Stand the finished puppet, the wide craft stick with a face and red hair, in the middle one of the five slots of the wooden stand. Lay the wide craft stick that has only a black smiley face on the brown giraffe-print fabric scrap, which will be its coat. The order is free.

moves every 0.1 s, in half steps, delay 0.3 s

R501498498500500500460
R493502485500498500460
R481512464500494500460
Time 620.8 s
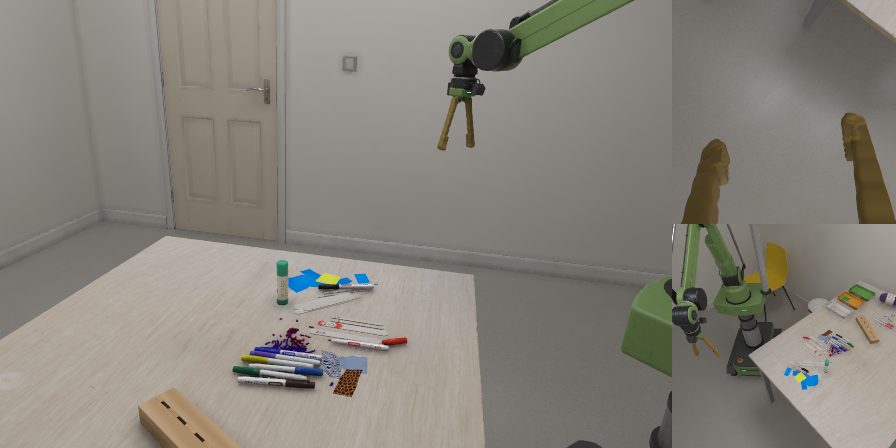C520 R588565597500600500415500447096e668445490

R467522442498490499460
R458530425498488499462
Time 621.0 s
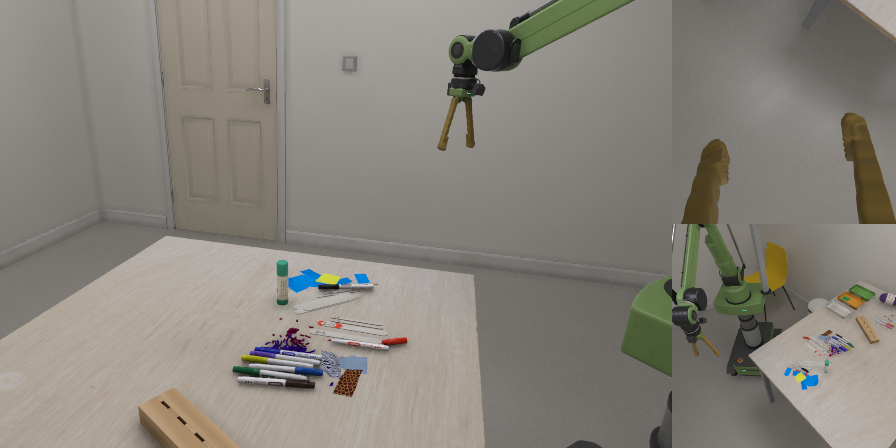C520 R587565596500600500416500446095e668445490

R450536412498486499500
R447536403496486499500
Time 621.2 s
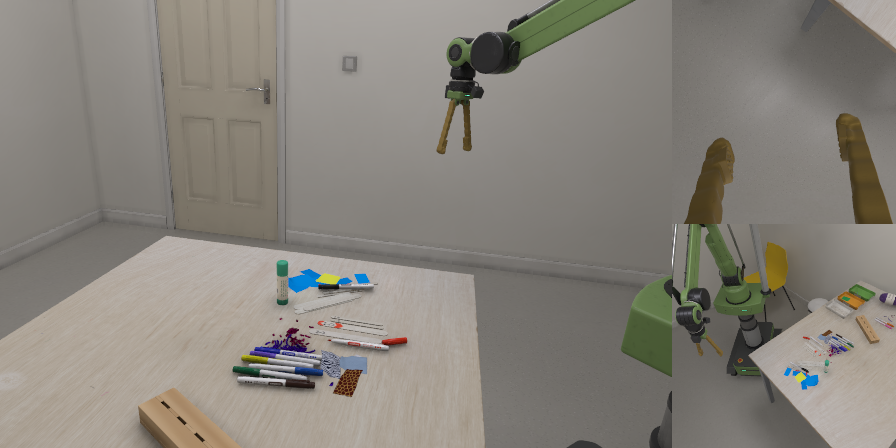C520 R584568590501600500418500443080e667445488

R443538400496484499500
R442540399496484499500
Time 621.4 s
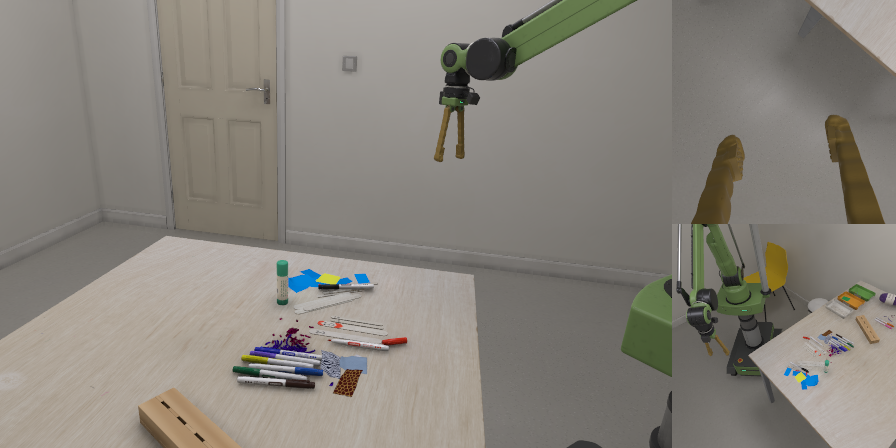C520 R578572581501600500421501439062e665445486

R442540399496484499500
R444540403496484499500
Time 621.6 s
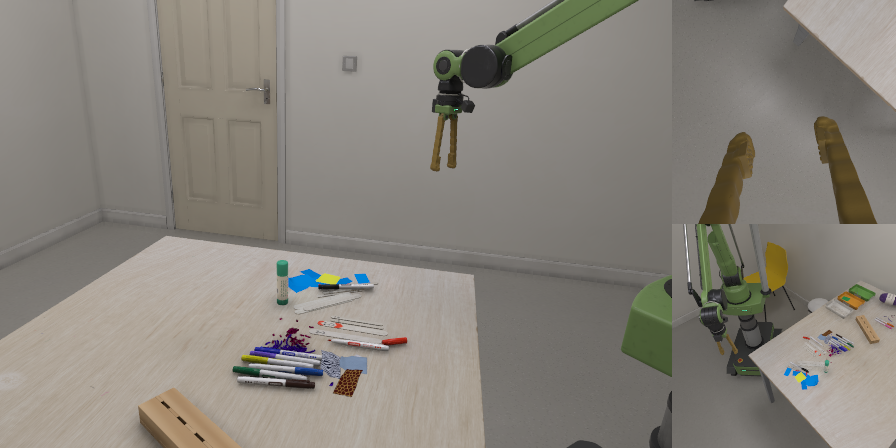C520 R572577570502600498424500435050e663445485

R442540402497484498500
R442540402497484498500
